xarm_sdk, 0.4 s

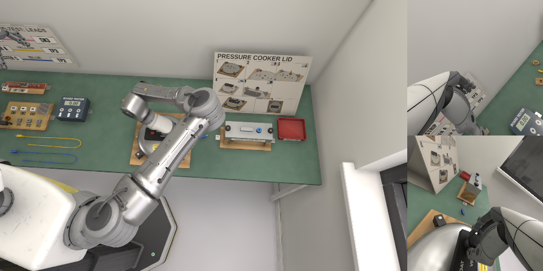R 488 -166 93, 0 0 -100, 0 -100 0, 24, tips 15 28 134, 27 68 136, 6 68 136, -11 46 60. L 505 436 359, 0 0 -100, -100 0 0, 104, tips 9 10 133, 25 -112 135, 7 -113 135, -11 -113 131. Base. Camera 149 -454 1084, 35 13 -93, 33 -95 -1
right.set_servo_cartesian([488.2, -165.6, 93.5, 179.9, -0.1, 0.1])
right.set_gripper_position(197)
right.move_thumb(14.9, 28.1, 134.0)
right.move_index(26.6, 68.2, 135.6)
right.move_middle(6.5, 68.4, 135.7)
right.move_ring(-10.8, 46.3, 60.0)
left.set_servo_cartesian([504.9, 436.1, 358.6, 179.9, -0.1, -90.0])
left.set_gripper_position(850)
left.move_thumb(8.8, 9.9, 133.1)
left.move_index(24.9, -112.5, 134.8)
left.move_middle(6.5, -112.5, 135.3)
left.move_ring(-11.3, -113.1, 131.3)
base.move(0.0, 0.0, 0.0)

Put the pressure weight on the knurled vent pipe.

right.set_servo_cartesian([487.8, -165.4, 108.7, 179.9, 0.0, 0.1])
right.set_gripper_position(228)
right.move_thumb(14.7, 25.3, 134.1)
right.move_index(26.6, 71.5, 135.7)
right.move_middle(6.4, 71.4, 135.8)
right.move_ring(-10.8, 46.1, 60.3)
left.set_servo_cartesian([505.1, 436.3, 358.6, 179.9, -0.1, -90.0])
base.move(0.2, -0.1, 0.0)
